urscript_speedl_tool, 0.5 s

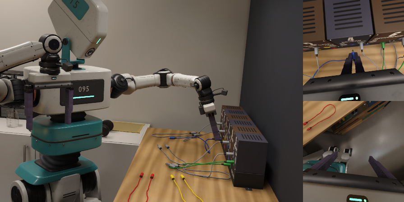R -318 308 1174, 0 100 0, -71 0 -70, 128. L 327 443 1619, 34 94 -2, -6 0 -100, 11. Base. Camera 552, 1 18 98, 100 -6 0

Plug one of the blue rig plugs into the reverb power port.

speedl(in_tool([0.000, 0.000, 0.000, 0.00, 0.00, 0.00]), a=5) # right
rq_move(0) # right
speedl(in_tool([0.006, 0.003, 0.039, -0.03, 0.00, 0.05]), a=5) # left
rq_move(255) # left
set_base([0.000, 0.000, 0.000])
